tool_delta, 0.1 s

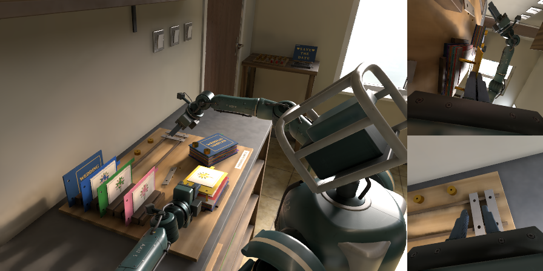R -98 569 1109, -58 78 23, 36 0 93, 30. L 0 551 708, 34 15 93, 6 -99 13, 1. Base. Camera 625, 2 47 88, 100 -4 0

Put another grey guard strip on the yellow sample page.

R490499512500499501500 L498493502500500500499 B500500500
